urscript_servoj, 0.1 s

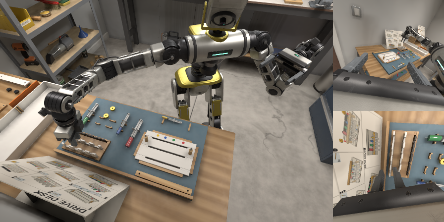R joints 8 82 15 72 -112 102 79, 336 -667 159, 6 -15 -99, -97 21 -10, 24. L joints 24 28 26 144 -74 89 -5, 299 146 326, 34 -92 -17, -94 -34 0, 110. Torso joints 356. Base. Camera 737 -377 771, -60 12 -79, 20 98 -1
servoj([0.1378, 1.4329, 0.2582, 1.2528, -1.9577, 1.7807, 1.3854]) # right
rq_move(199) # right
servoj([0.4174, 0.4959, 0.4581, 2.5104, -1.2931, 1.5484, -0.0832]) # left
rq_move(0) # left
set_torso([0.356])
set_base([0.000, 0.000, 0.0000])

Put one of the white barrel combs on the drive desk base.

servoj([0.0194, 1.5076, 0.2298, 1.1722, -1.8173, 1.6831, 1.4319]) # right
servoj([0.3966, 0.4853, 0.4643, 2.5150, -1.2965, 1.5523, -0.0999]) # left
set_torso([0.361])
set_base([0.000, 0.000, -0.0001])
